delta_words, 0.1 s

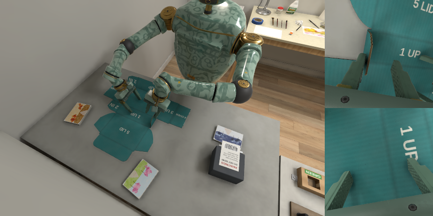R -157 689 542, 42 89 -20, -42 0 -91, 90. L -52 636 443, -30 95 -4, -86 -25 45, 42. Base. Camera 707, 0 80 60, 100 0 0

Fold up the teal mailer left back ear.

R right 3 down 11 away 1 tipaway 1 ccw 1 open 1 L left 15 down 8 away 5 tipnear 2 ccw 1 tipright 6 close 15 B500500500
